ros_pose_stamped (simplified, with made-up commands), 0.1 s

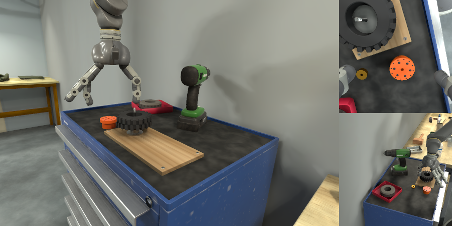R 513 -193 106, 0 0 -100, -31 95 0, 122, tips 0 -74 176, 30 123 158, 0 71 178, -30 123 158. Base. Camera -114 -358 240, 96 -3 -27, -2 -100 4
pose: {position: {x: 0.5135, y: -0.1934, z: 0.1060}, orientation: {x: 0.155, y: -0.988, z: -0.001, w: 0.002}}
gripper: {position: 0.1216}
thumb: {thumb_x: 0.0000, thumb_y: -0.0739, thumb_z: 0.1761}
index: {index_x: 0.0303, index_y: 0.1233, index_z: 0.1582}
middle: {middle_x: 0.0000, middle_y: 0.0710, middle_z: 0.1778}
ring: {ring_x: -0.0303, ring_y: 0.1233, ring_z: 0.1583}
base: {forward: 0.0000, left: 0.0000, turn_left: 0.000}

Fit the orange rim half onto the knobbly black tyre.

pose: {position: {x: 0.5282, y: -0.1727, z: 0.0789}, orientation: {x: 0.177, y: -0.984, z: -0.001, w: 0.002}}
gripper: {position: 0.1212}
thumb: {thumb_x: 0.0000, thumb_y: -0.0725, thumb_z: 0.1762}
index: {index_x: 0.0303, index_y: 0.1249, index_z: 0.1575}
middle: {middle_x: 0.0000, middle_y: 0.0713, middle_z: 0.1778}
ring: {ring_x: -0.0303, ring_y: 0.1243, ring_z: 0.1563}
